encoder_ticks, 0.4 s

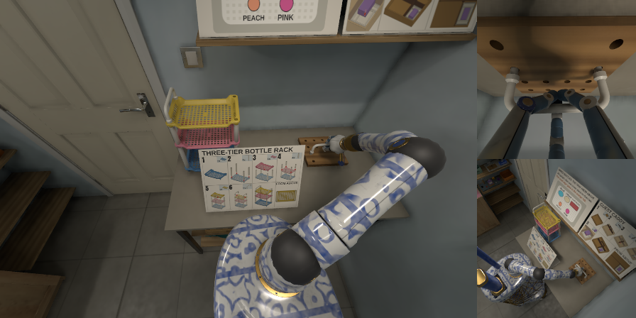R joints 69 59 29 84 16 17 -127, 559 -426 75, 61 -6 -79, 48 82 31, 0, tips 0 -5 147, 7 5 147, -7 5 147. Torso joints 571. Base. Camera 14 140 788, 59 -9 -80, -15 -99 0
2829,2723,2378,2998,2232,2239,604,0,0,-5,147,7,5,147,-7,5,147,571,0,0,2048

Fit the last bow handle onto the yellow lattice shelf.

2828,2696,2376,3004,2232,2257,619,0,0,1,144,1,1,143,-1,1,143,571,0,0,2048
